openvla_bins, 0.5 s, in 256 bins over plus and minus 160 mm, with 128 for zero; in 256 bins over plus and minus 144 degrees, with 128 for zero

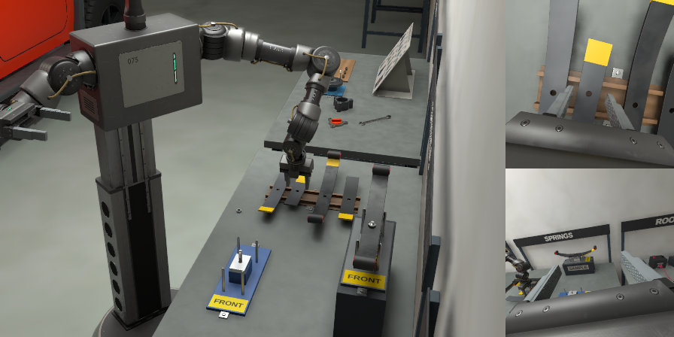R -450 -97 1398, 98 15 -12, -17 42 -89, 110. L 160 56 2198, 9 69 72, 95 15 -27, 59. Camera 1169, 0 -87 -49

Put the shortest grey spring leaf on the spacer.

128 128 128 128 128 128 255 127 140 135 128 128 128 137
